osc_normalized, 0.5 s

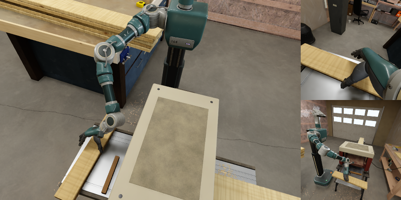R 666 -329 73, 41 -5 -91, -12 -99 1, 96, tips 15 -12 123, 21 106 124, 4 106 125, -13 107 122, -28 104 102. Camera 1073 9 1003, -65 -9 -75, -21 98 6

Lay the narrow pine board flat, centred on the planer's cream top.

[0.002, 0.011, -0.079, 0.000, 0.000, 0.000, -1.00, 0.000, 0.012, 0.006, 0.000, -0.012, 0.006, 0.000, -0.019, 0.000, 0.000, -0.019, 0.000, 0.000, -0.012, 0.006]
